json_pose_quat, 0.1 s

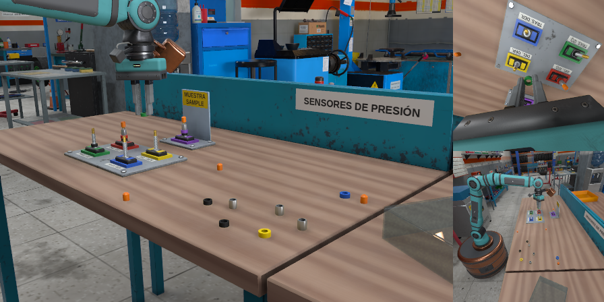R 778 229 118, 0 -1 -100, -82 57 -1, 16. Camera 543 -873 296, 36 90 -25, 92 -38 -2
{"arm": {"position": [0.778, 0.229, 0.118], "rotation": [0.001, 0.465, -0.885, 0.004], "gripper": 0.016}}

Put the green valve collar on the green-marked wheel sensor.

{"arm": {"position": [0.723, 0.263, 0.115], "rotation": [0.001, 0.538, -0.843, -0.001], "gripper": 0.000}}
